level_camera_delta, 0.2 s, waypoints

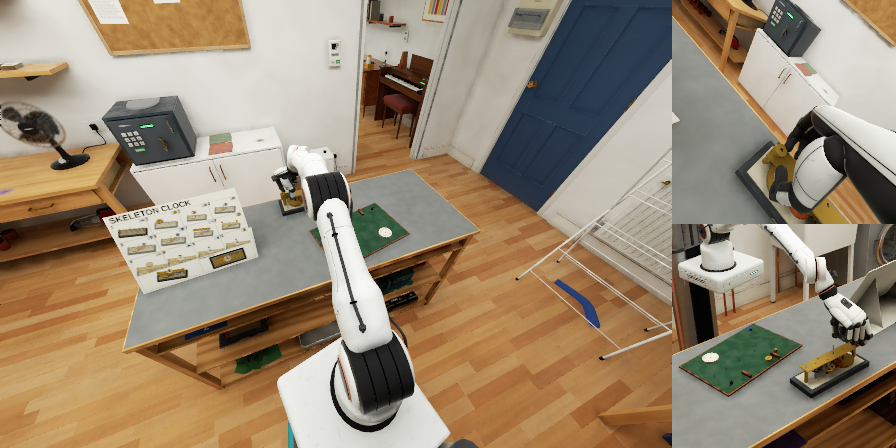R -240 695 874, 1 100 0, -63 0 78, 15, tips 25 42 155, 24 94 157, 9 62 105, -14 57 94, -31 55 84. Camera 783, 0 72 70, 100 0 0

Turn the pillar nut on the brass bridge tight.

R485500525500501500498t500501499i500496499m500500500r500500499l500500500
